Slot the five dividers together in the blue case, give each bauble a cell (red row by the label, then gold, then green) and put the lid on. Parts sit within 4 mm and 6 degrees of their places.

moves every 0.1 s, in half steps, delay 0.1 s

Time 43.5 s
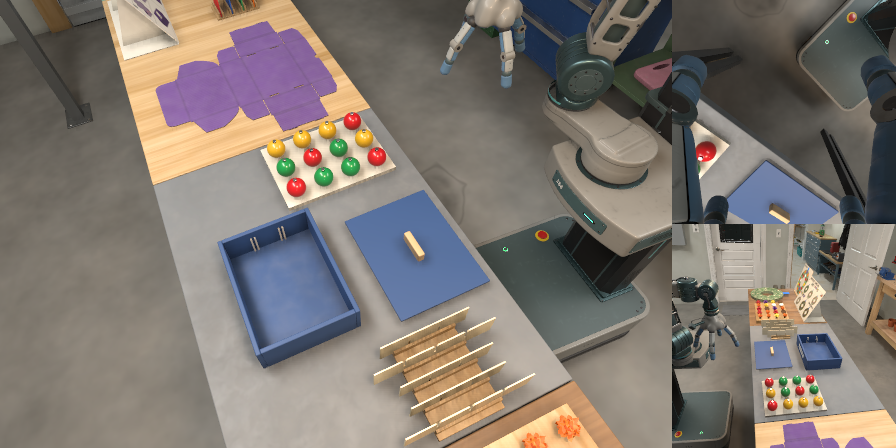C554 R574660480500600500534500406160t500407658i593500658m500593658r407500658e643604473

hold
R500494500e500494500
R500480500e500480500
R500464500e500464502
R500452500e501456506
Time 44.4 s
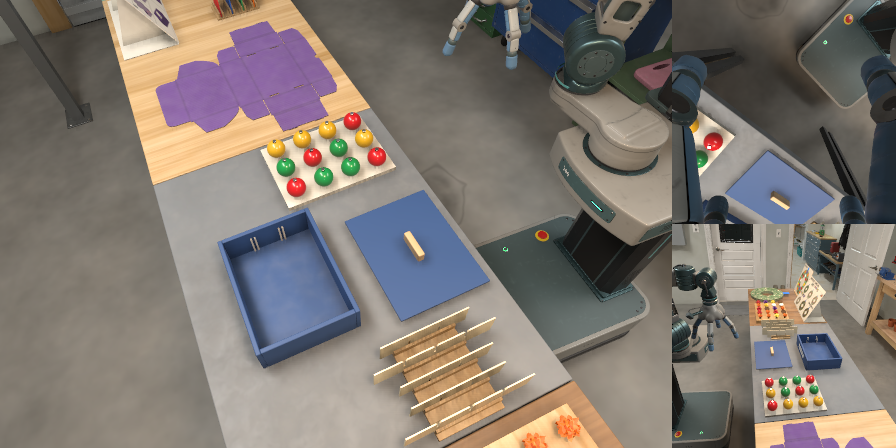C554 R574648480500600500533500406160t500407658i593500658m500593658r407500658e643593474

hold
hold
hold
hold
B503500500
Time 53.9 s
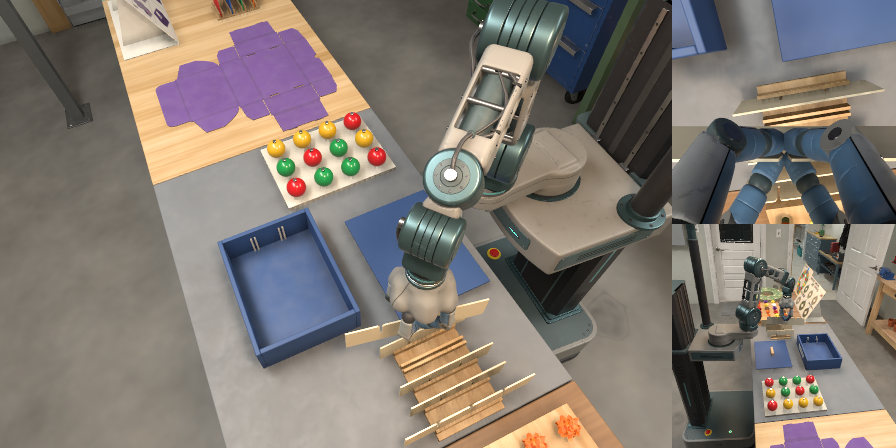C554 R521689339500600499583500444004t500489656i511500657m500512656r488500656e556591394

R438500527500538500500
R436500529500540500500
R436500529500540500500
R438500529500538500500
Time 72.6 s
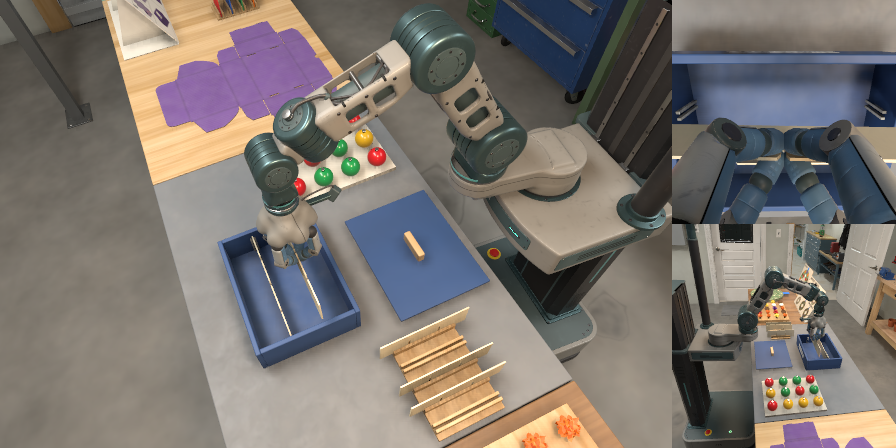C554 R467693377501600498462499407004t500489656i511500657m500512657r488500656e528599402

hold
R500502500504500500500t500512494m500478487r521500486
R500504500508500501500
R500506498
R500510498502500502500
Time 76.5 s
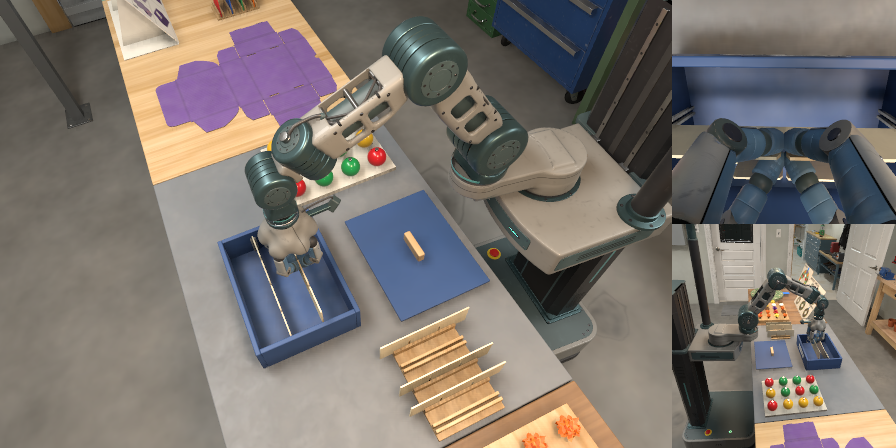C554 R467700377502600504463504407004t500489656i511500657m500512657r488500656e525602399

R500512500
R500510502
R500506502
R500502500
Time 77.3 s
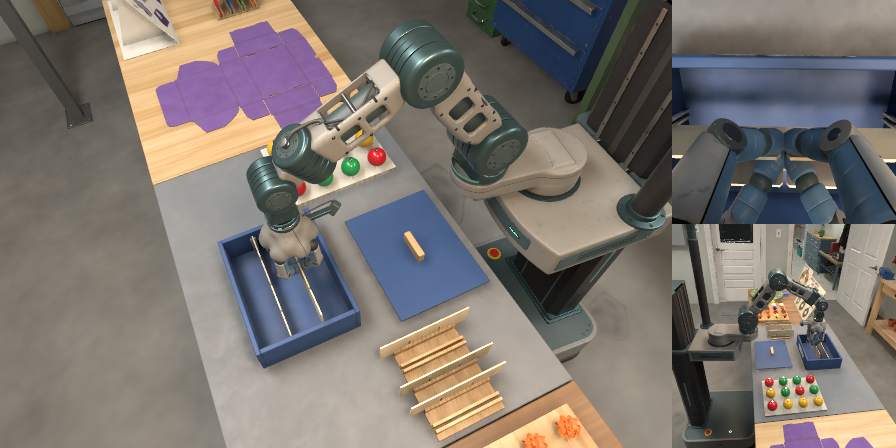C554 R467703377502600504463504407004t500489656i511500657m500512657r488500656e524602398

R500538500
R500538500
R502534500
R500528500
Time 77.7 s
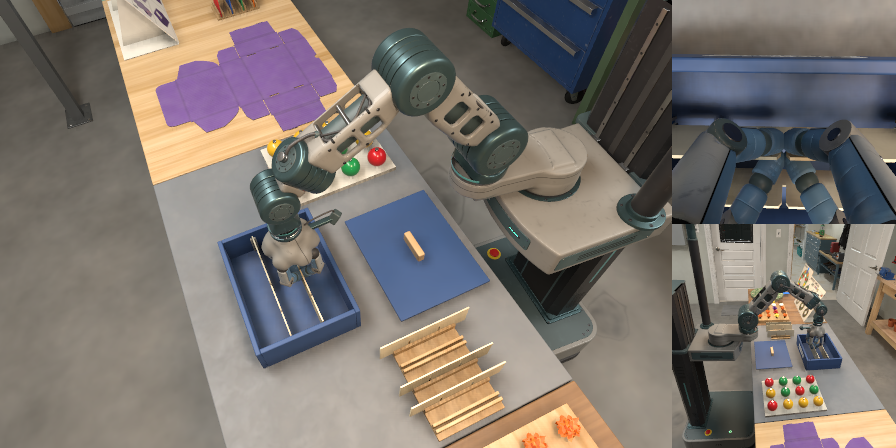C554 R467711377503600504463504407004t500489656i511500657m500512657r488500656e522605397

R500516500
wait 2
R500502500
Rt500509495i481500489m501483491r516500491
Rt500503498i493500496m500494497r505500497
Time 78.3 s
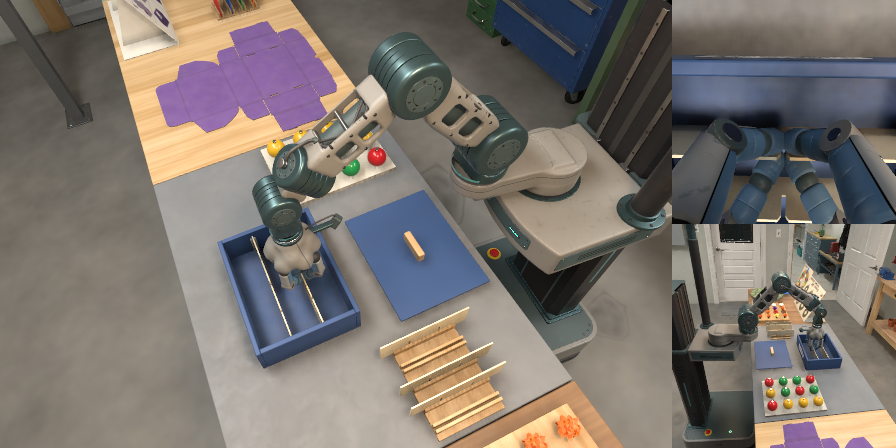C554 R467713377502600504463504407004t500489656i511500657m500512657r488500656e520606397

R500500500t500499500i501500500m500501500r499500500
Rt500497500i503500500m500503500r497500500
Rt500495500i505500500m500505500r495500500
Rt500492500i509500499m500507500r492500500
Rt500493501i509500500m500508500r492500501
Rt500497501i505500500m500504500r497500501
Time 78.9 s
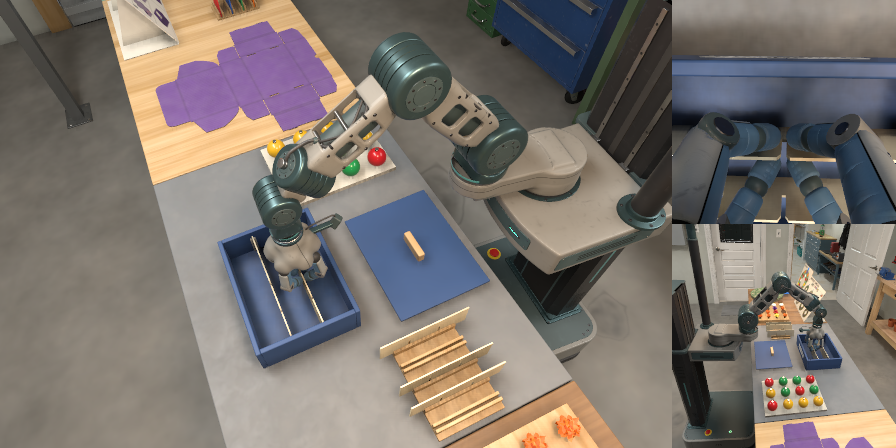C554 R467713377502600504463504407018t500481657i518500657m500518657r481500657e520606397

R500494500t500497501i503500501m500503501r498500501
R500470500i501500500m500501500
R502444498m500501500r499500500
R513422492
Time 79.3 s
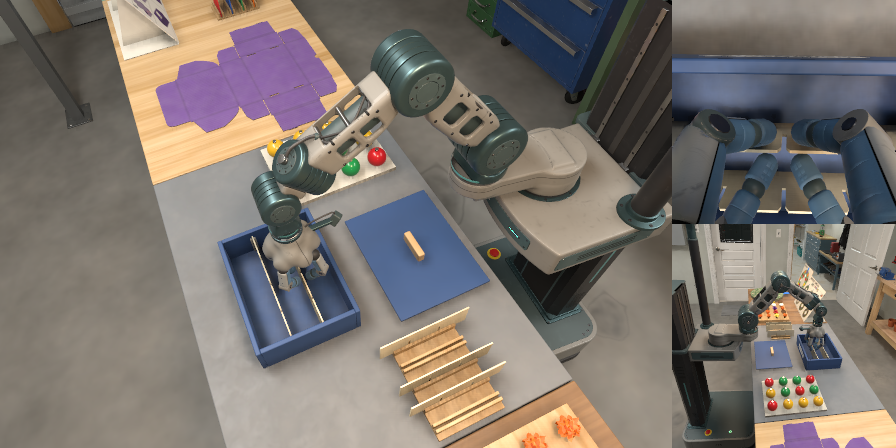C554 R467709377502600504463504407025t500477658i522500657m500522657r478500658e521605397

R528418483500496500500
R543444475500484500500
R552478470500472498500
R552498468500464498500
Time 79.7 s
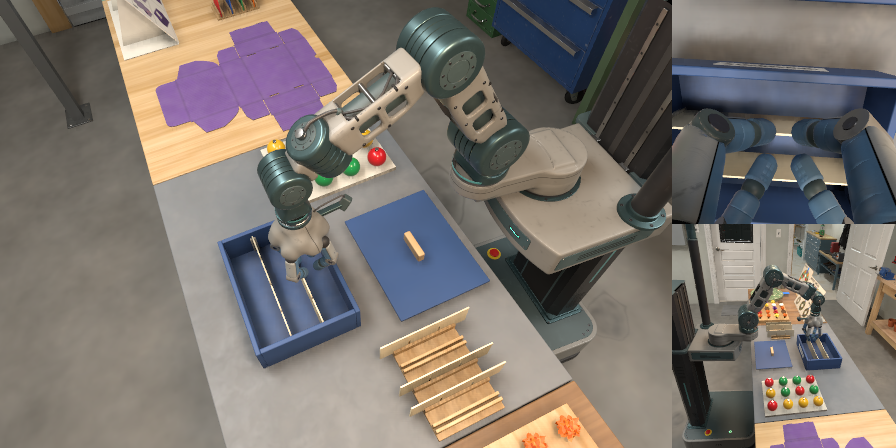C554 R474696373501600503470504405026t500477658i522500657m500522657r478500657e531599398

R548502470498462500500
R548500474498462500500
R546500473500462500500
R546500473500462500500
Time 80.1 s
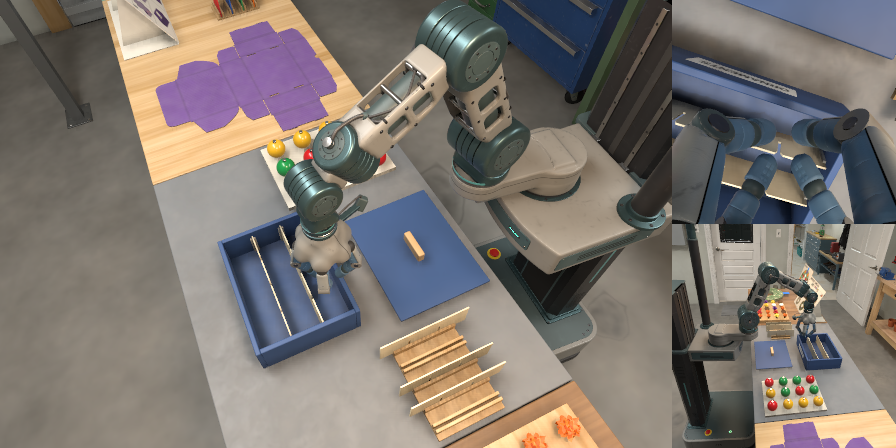C554 R485696367500600503497503400026t500477658i522500657m500522657r478500657e537596398

R546500473498462498500
R546498473498462498500
R546500473500462500500
R546500473500462500500
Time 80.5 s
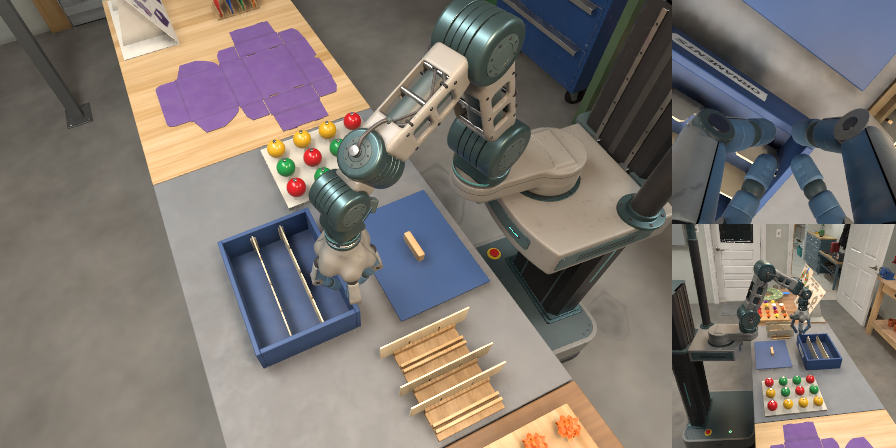C554 R494696361500600502526502403026t500477658i522500657m500522657r478500657e543594397

R546500473498462500500
R546500473498462498500
R546500473498464498500
R546500473500464500500
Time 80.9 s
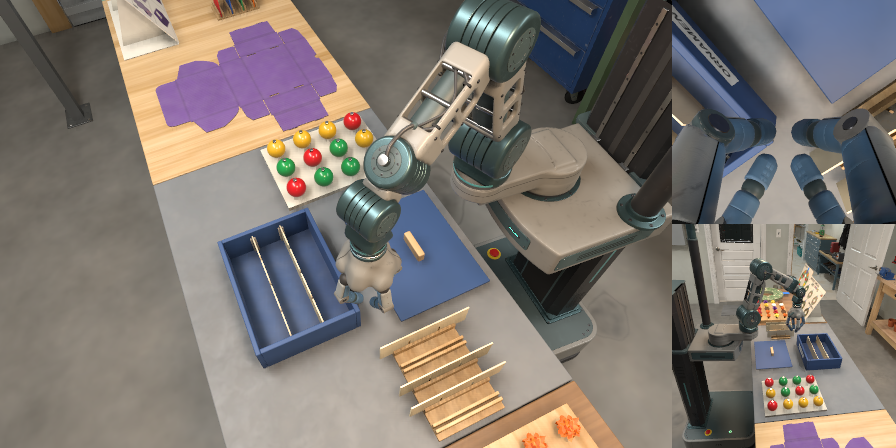C554 R504696355499600502552502414026t500477658i522500657m500522657r478500657e548592397

R546500473500462500500
R546500473498462498500
R546502473498462498500
R546504473500462498500
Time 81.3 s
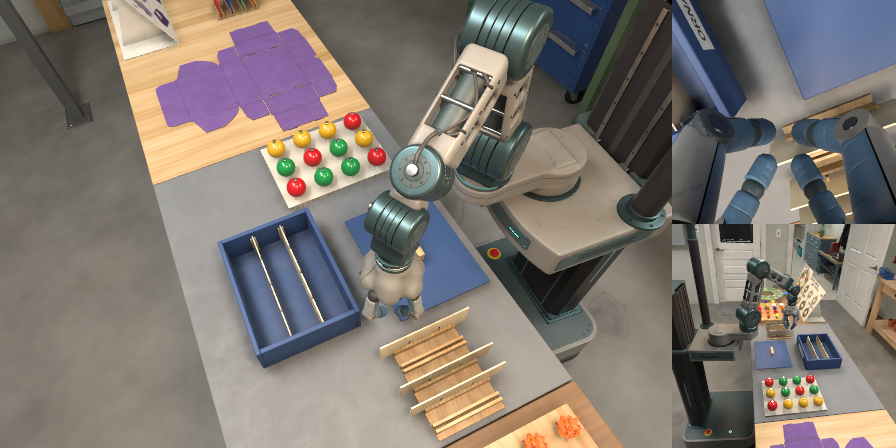C554 R513696349499600501573501432026t500477658i522500657m500522657r478500657e551592396

R546504471500462500500
R548504472498462500500
R550504472498466498500
R552504470500476498500
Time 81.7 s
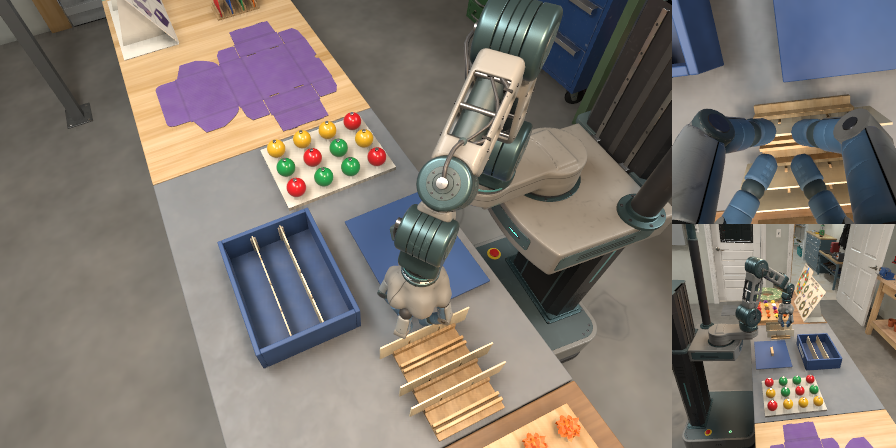C554 R524697343500600500589500455026t500477658i522500657m500522657r478500657e554591395

R548506472500488500500
R528504483500496500500
hold
R500500500
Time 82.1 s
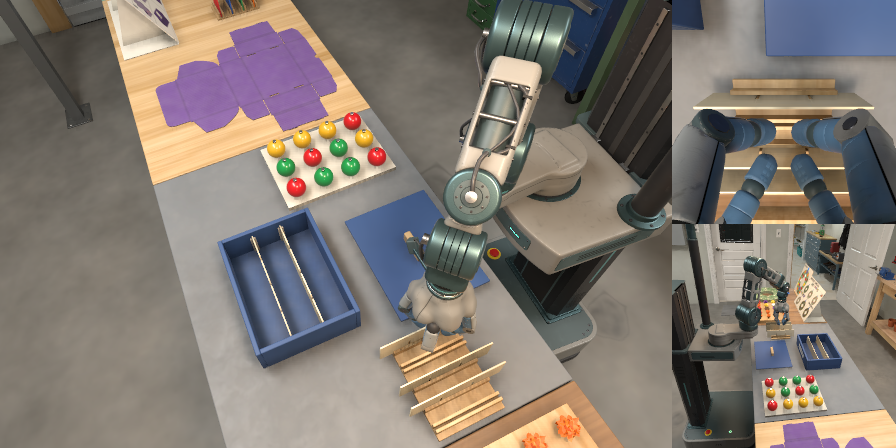C554 R531698338500600500593500463026t500477658i522500657m500522657r478500657e557591392

hold
R500502502
R494516513
R489534525
R489550523
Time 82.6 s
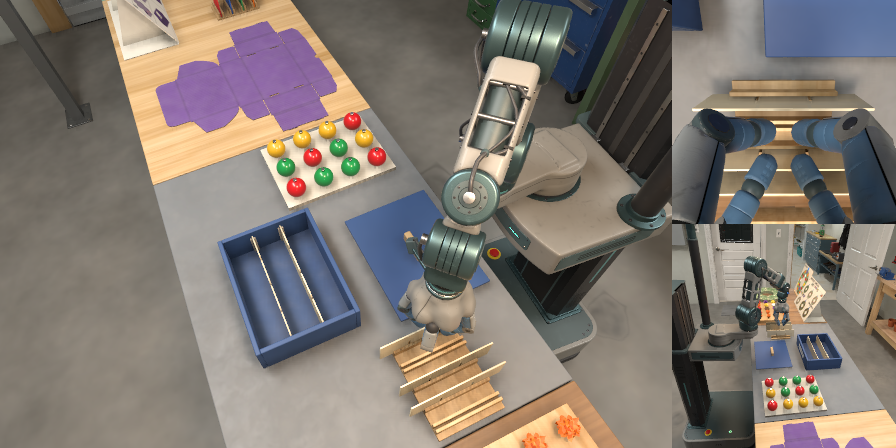C554 R531699339500600500593500463026t500477658i522500657m500522657r478500657e557591392

R492560515
R497554508
R500540504
R500520500
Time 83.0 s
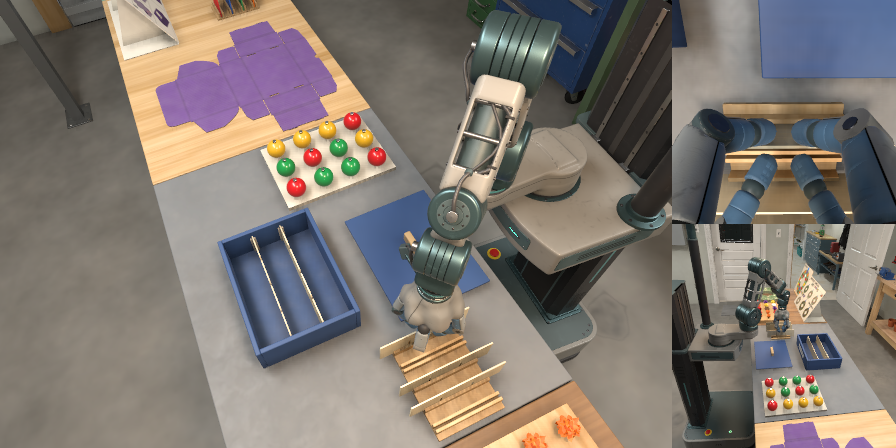C554 R529711343500600501593500463026t500477658i522500657m500522657r478500657e552593387

R500506500
hold
hold
Rt500506500i495500500m500496500r505500500
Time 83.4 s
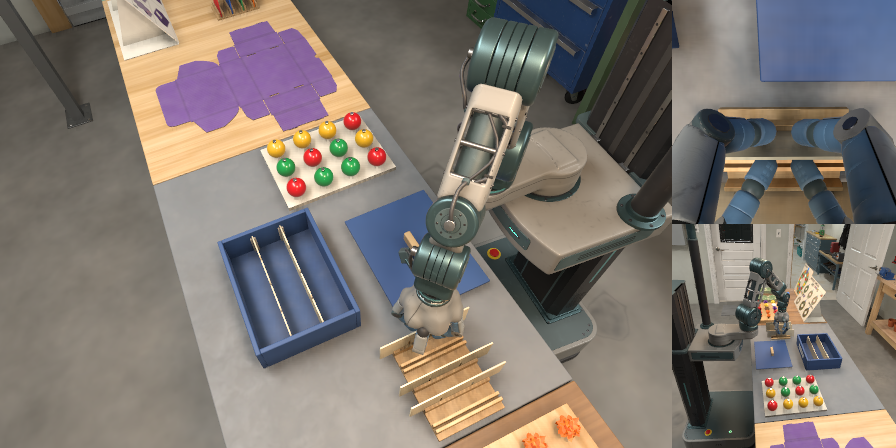C554 R529713343500600500593500463026t500477658i522500657m500522657r478500657e552594385

hold
Rt500506499m500495500r505500500
Rt500506499i495500500m500495500r505500500
Rt500505500i495500500m500495500r505500500
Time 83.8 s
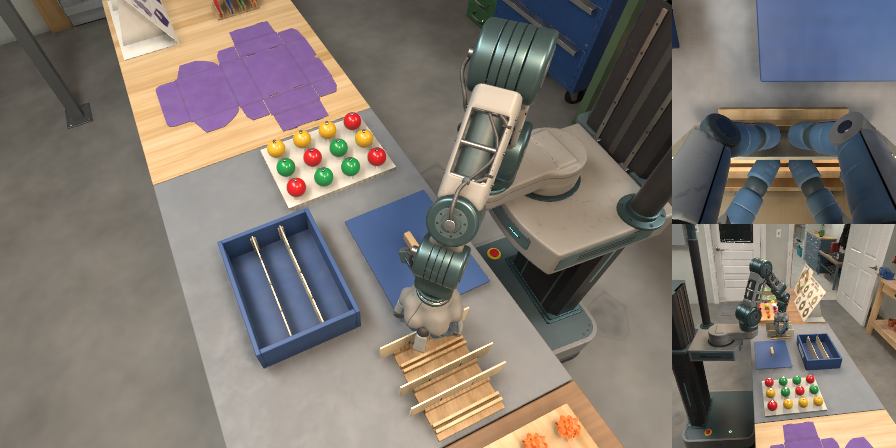C554 R529713343500600500593500463017t500483658i518500657m500519657r482500657e552594385

Rt500504500i495500500m500495500r505500500
Rt500499500i495500500m500495500r501500500
Rt500499500i497500500m500500499
Rt500507497i492500495m500492495r510500495
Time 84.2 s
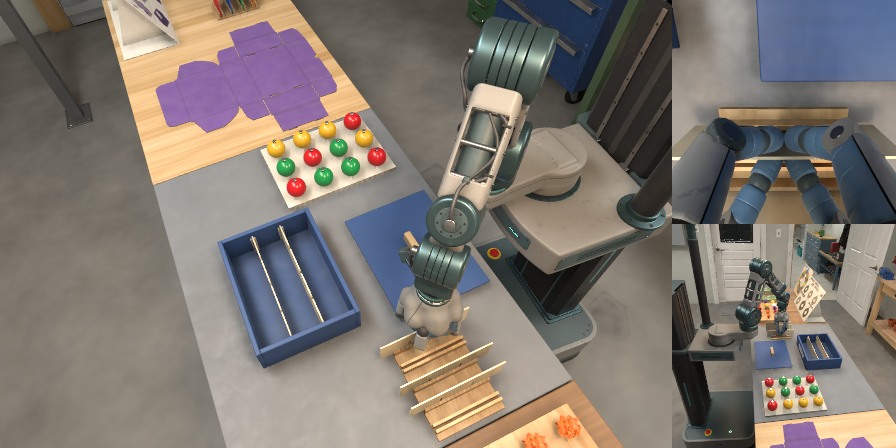C554 R529713343500600500593500463009t500486658i513500658m500514658r485500658e552594386

Rt500513494i483500490m500483490r519500490
Rt500517491i477500485m500476486r525500485
Rt500515491
hold
Rm500479487
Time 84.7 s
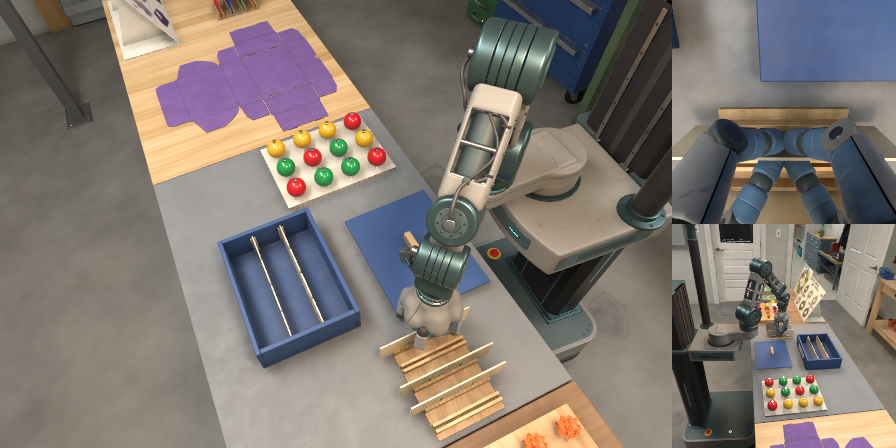C554 R529713343500600500593500463004t500489657i511500657m500512656r488500657e552594385

hold
R500496500
R500472500
R498442500
R494416503
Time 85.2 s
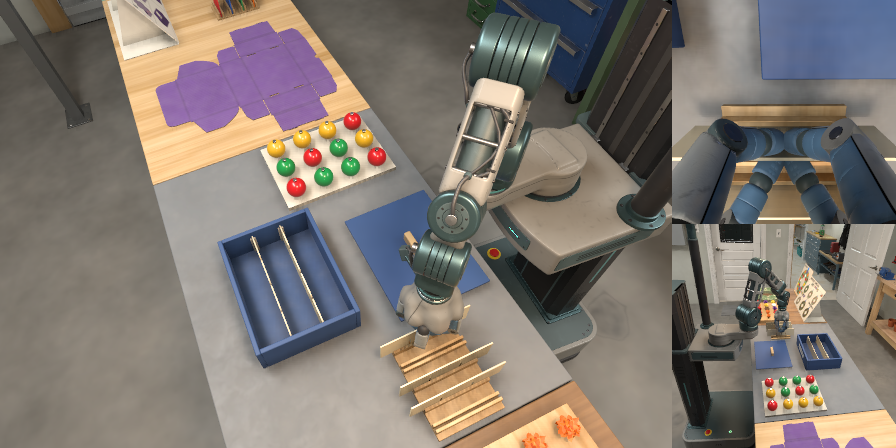C554 R529709343500600500593500463004t500489657i511500657m500512656r488500657e552593387

R483402504
R454414511
R423438519
R400470524
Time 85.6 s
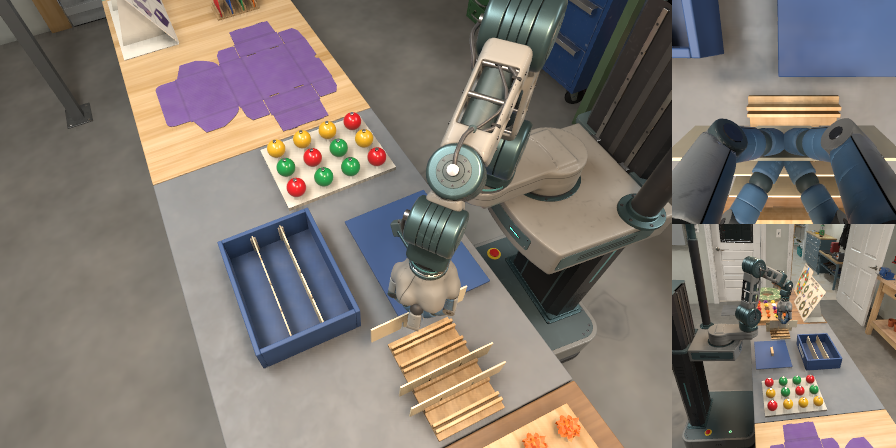C554 R523691345500600500593500463004t500489656i511500657m500512656r488500657e556590398

R392490527
R390500527
R390502527500502500500
R390504527
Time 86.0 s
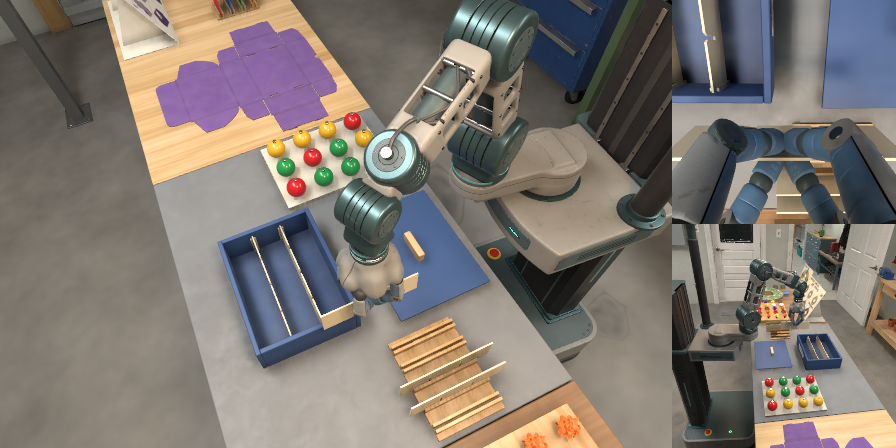C554 R500688350501600500593499462004t500489656i511500657m500512656r488500657e547593397

R390508527
R390512525
R396516524
R415518520i479501487m501479487
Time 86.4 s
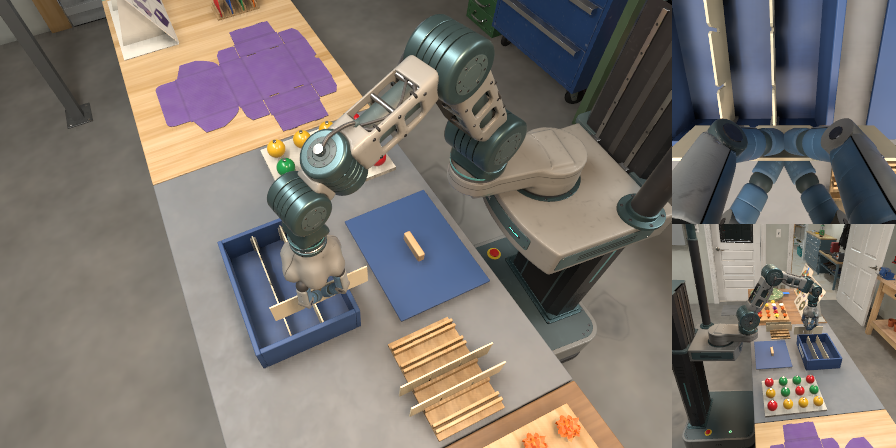C554 R477690356501600500592499462004t500489656i511500657m500512656r488500657e533599395

R438516515
R467508508
hold
hold
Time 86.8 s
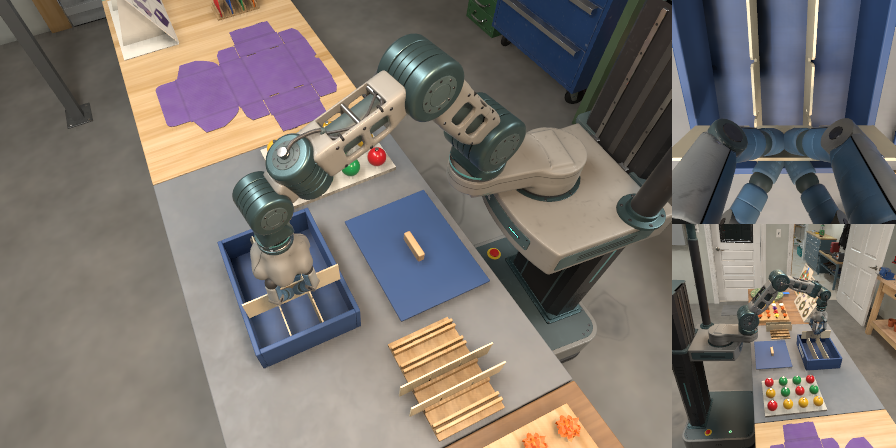C554 R466693359501600500592499462004t500489656i511500657m500512656r488500657e524605394

hold
R500500500500500502500
R500502500500502504500
R500504500i480501487m501479486r523501485
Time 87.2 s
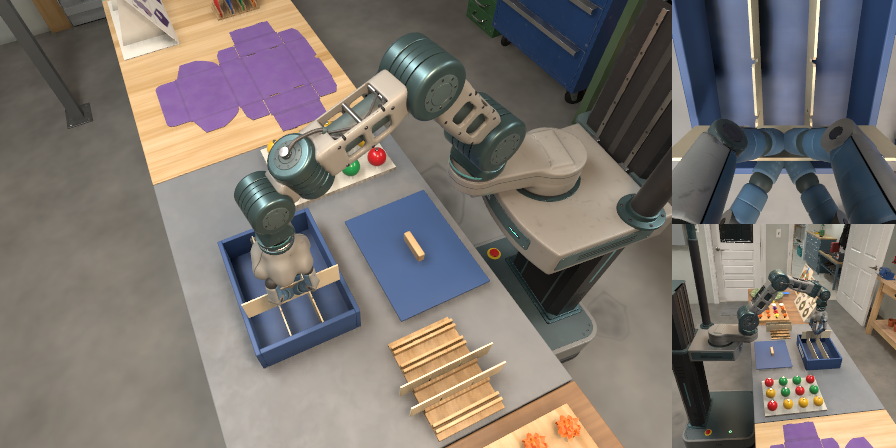C554 R466693359500600500592500462004t500489656i511500657m500512656r488500657e524605394

R500506498i480501487m501479486r523501485
R500510500i480501487m501479486r523501485
R502512500i480501488m501479487r523501486
R502512500i480501488m501479487r523501486
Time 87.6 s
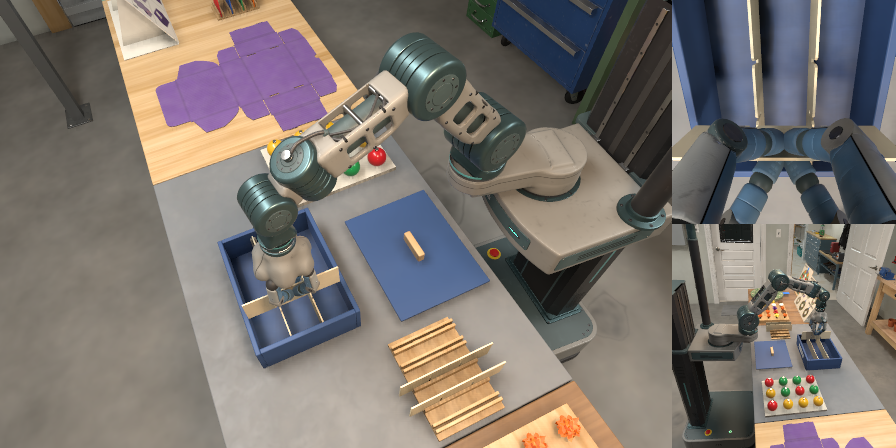C554 R466695359499600500592501461004t500489656i511500656m500512656r488500657e525605394

R500510500i480501488m501479487r523501486
R498510500i480501488m502479487r523501486
R500510500i480501487m502479487r523501485
Ri480501487m502479487r523501485
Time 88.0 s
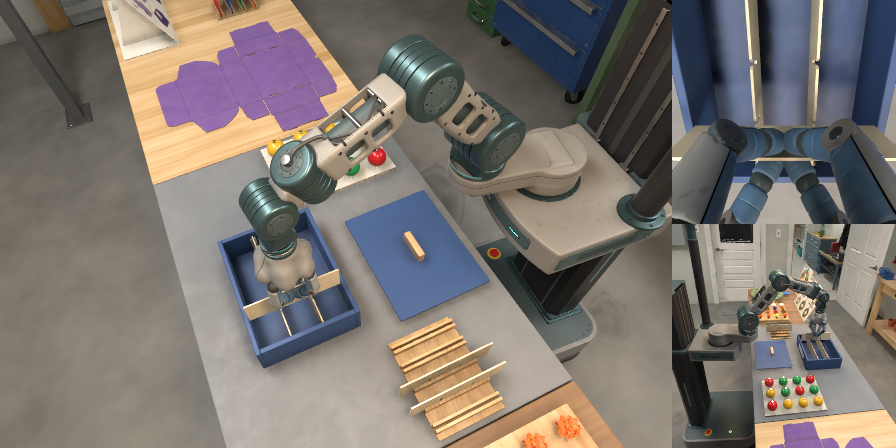C554 R466697359499600500592501461004t500489656i511500657m500512656r488500657e524605394

Ri480501487m502479487r523501485
Ri480501487m502479487r523501485
Ri480501487m502479487r523501485
R500504500i480501488m502479487r523501486
R500520500498500500500i480501488m502479487r523501486
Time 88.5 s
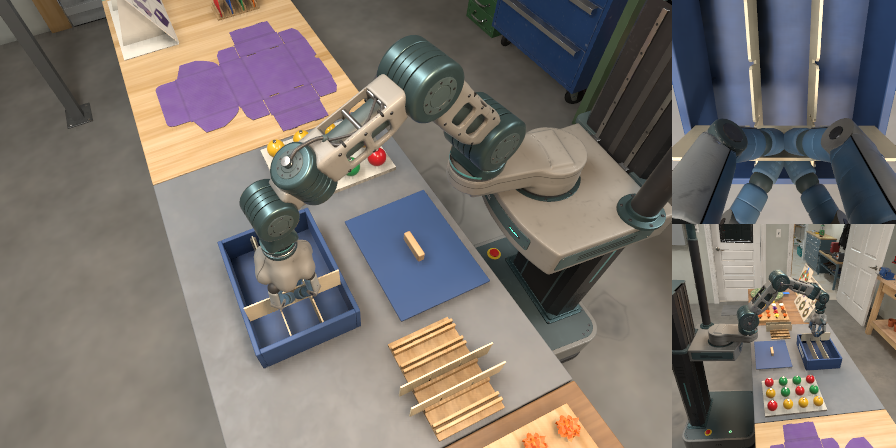C554 R466698359499600500592501461004t500489656i511500656m500512656r488500657e524605394

R500534500i480501488m502479487r523501485
R500540502i480501488m502479487r523501485
R500538500i480501488m502479487r523501485
R500538500i480501488m502479487r523501485
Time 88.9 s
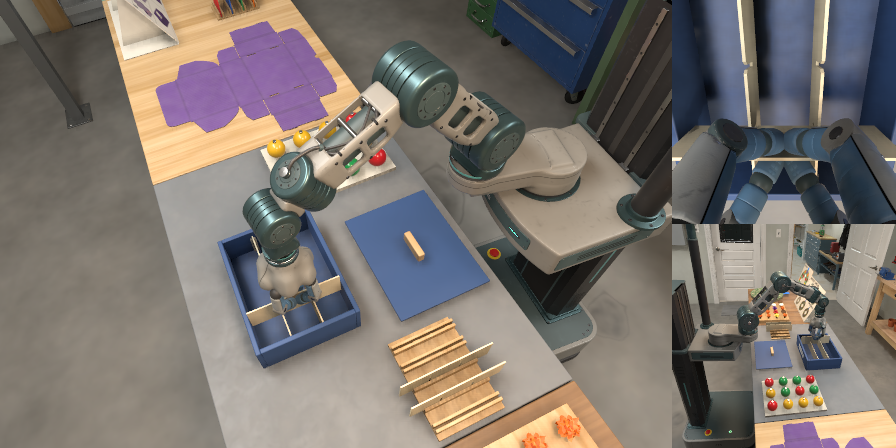C554 R466705359499600499592500461004t500489656i511500657m500512656r488500657e522607393

R500538500i480501488m502479487r523501485
R500536500i480501488m502479487r523501485
R500528500i480501488m502479487r523501485
Rt501515491i480501488m502479487r523501485
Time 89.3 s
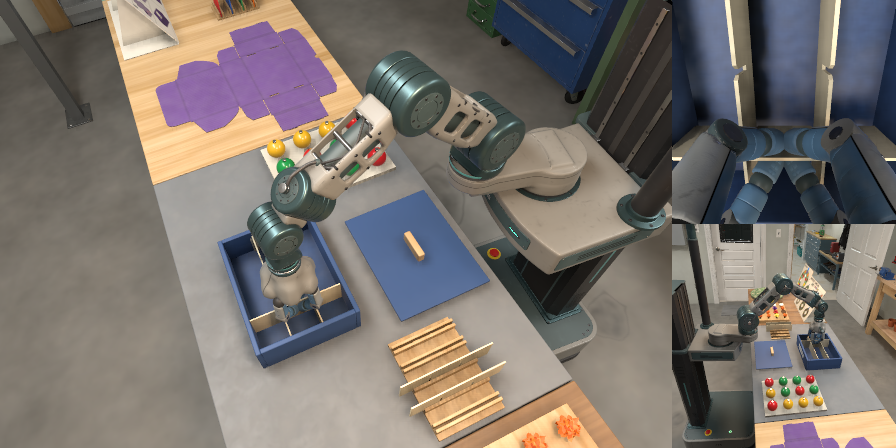C554 R466713359499600499592500461004t500489656i511500657m500512656r488500657e520610392

R500502500t501515491i480501488m502479487r523501485
Rt501515491i480501488m502479487r523501485
Rt501515491i480501488m502479487r523501485
Rt500510495i487501493m502486492r515501491
Rt500502499i497500498m500497498r504500498
Rt500498500i502500500m500502500r498500500
R500500500t500497500i503500500m500503500r497500500
Rt500494500i506500500m500506500r494500500
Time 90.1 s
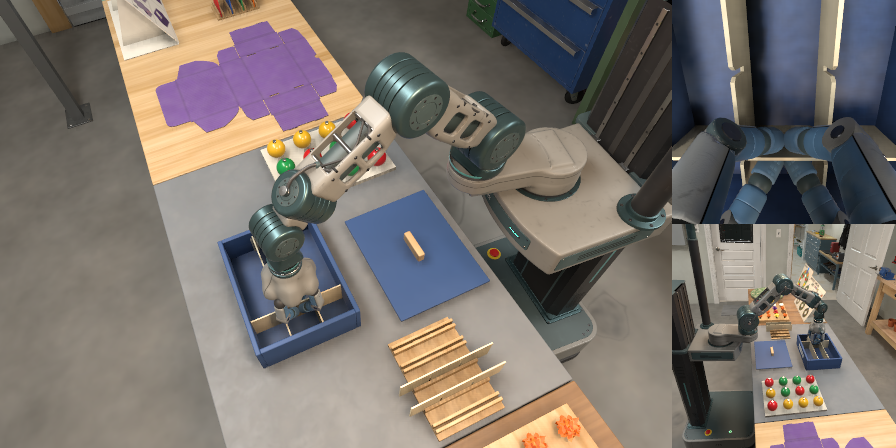C554 R466713359499600499592501461007t500487657i513500657m500514657r486500657e519610391

Rt500492500i507500500m500508500r493500500
Ri507500500m500507501r494500500
Rt500497501i503500501m500502501r497500500
R500498500t500498501i503500501m500502501r497500501
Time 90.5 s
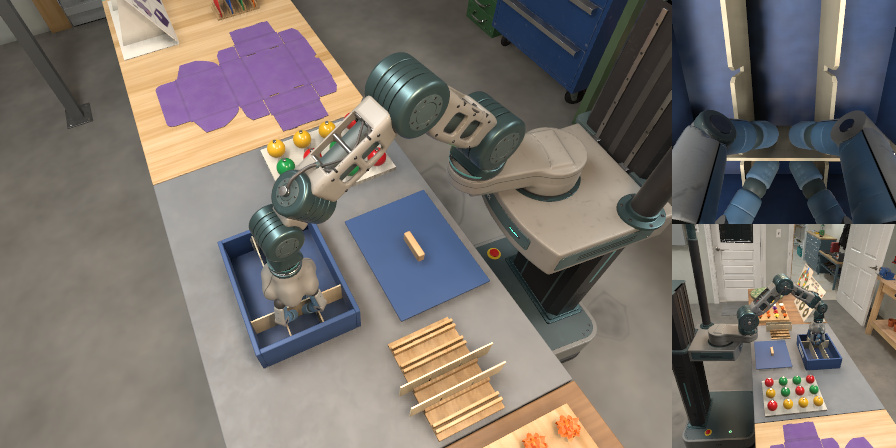C554 R466713359499600499592501461022t500479657i520500657m500521657r480500657e519610391

R500476500i503500501m500502501
R502448500r498500500
R513424495t500499500m500501500
R528414485
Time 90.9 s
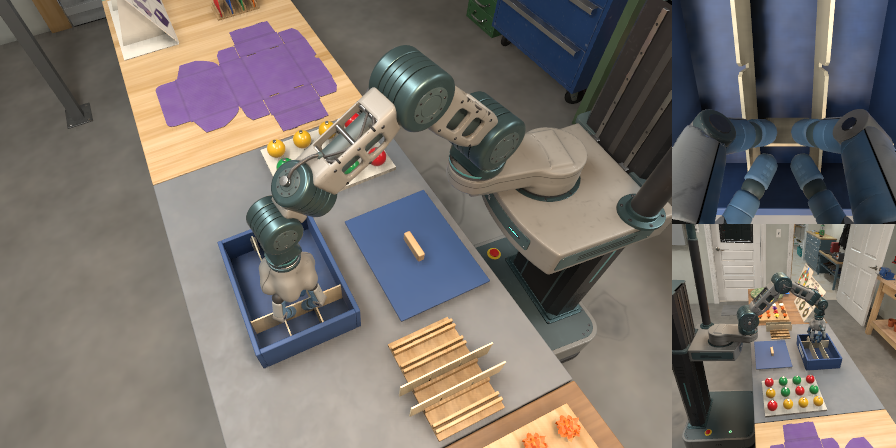C554 R466706359499600499592501461025t500478658i523500658m500522658r478500658e521608392

R556438471
R584474458
R597496449
R601500446
